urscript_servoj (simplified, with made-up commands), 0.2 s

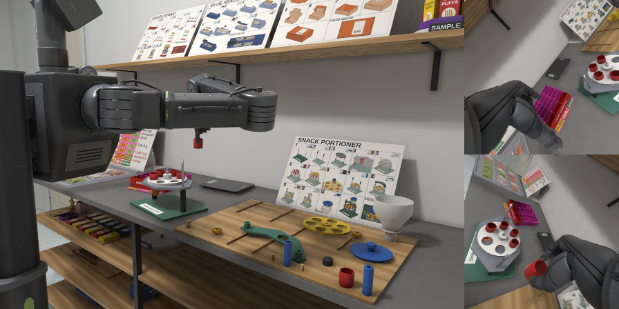R joints 88 48 -76 118 74 -71 36, 493 -97 278, 0 -1 -100, 81 58 0, 17, tips 13 18 104, 12 57 105, 6 38 53, -9 36 47, -18 35 43. L joints 119 76 -103 108 95 -66 10, 503 322 331, 0 0 -100, -92 39 0, 54, tips 13 6 104, 12 -85 105, 5 -36 62, -8 -34 55, -18 -32 50. Torso joints 755. Base. Camera -448 -795 420, 85 50 -16, 51 -86 1
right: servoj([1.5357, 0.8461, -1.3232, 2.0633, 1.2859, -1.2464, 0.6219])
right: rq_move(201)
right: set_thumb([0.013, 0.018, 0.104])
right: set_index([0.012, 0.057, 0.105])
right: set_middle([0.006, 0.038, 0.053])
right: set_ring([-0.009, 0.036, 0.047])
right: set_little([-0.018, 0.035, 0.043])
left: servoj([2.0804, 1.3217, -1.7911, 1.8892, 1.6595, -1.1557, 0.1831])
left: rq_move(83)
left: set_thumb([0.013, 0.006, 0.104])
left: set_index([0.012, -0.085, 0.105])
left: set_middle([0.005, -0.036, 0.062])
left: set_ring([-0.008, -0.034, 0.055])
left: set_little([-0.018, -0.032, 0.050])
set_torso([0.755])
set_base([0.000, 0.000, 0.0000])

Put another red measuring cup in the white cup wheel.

right: servoj([1.6115, 0.6759, -1.4469, 2.0112, 1.2303, -1.2099, 0.7678])
right: rq_move(249)
right: set_thumb([0.013, 0.030, 0.102])
right: set_index([0.014, 0.046, 0.102])
right: set_little([-0.018, 0.034, 0.044])
left: servoj([2.0887, 1.3205, -1.7961, 1.8878, 1.6636, -1.1579, 0.1823])
left: set_middle([0.005, -0.036, 0.061])
left: set_little([-0.018, -0.033, 0.050])
set_torso([0.753])
set_base([0.000, 0.000, 0.0002])
